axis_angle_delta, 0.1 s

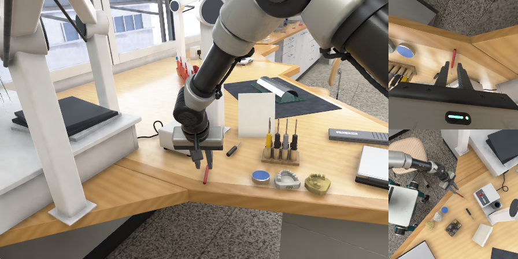R 631 189 58, 47 -18 -87, 36 93 0, 26. Camera -86 342 510, 89 -16 -42, -21 -98 -7

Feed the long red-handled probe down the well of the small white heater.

position: 2.1 -0.8 -3.4; rotation: 0.11 -0.99 -0.09 0.4
